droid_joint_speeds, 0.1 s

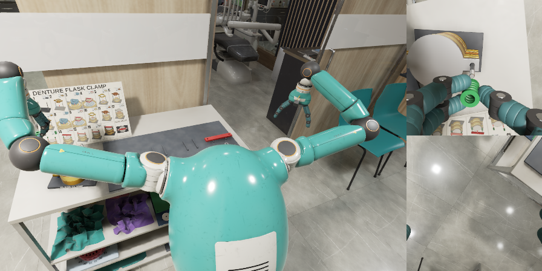R joints 131 118 -71 118 120 -114 -13, 324 -412 262, 0 0 -100, 67 74 0, 126, tips 0 -75 146, 12 74 147, -12 74 147. L joints 105 118 -63 72 -78 113 70, 351 645 256, 0 0 -100, 8 100 0, 7, tips 0 11 145, 12 -11 146, -12 -14 146. Torso joints 387. Base. Camera -429 226 810, 76 -22 -61, -22 -97 8

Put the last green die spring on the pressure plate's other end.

[0.00, 0.00, 0.00, 0.00, 0.00, 0.00, 0.00, 0.00, 0.000, 0.000, 0.000, 0.000, 0.000, 0.000, 0.000, 0.000, 0.000, -0.10, 0.08, -0.16, 0.14, 0.14, -0.24, 0.03, 1.00, 0.000, 0.000, 0.000, 0.000, 0.000, 0.000, 0.000, 0.000, 0.000, 0.000, 0.000, 0.000, 0.00]
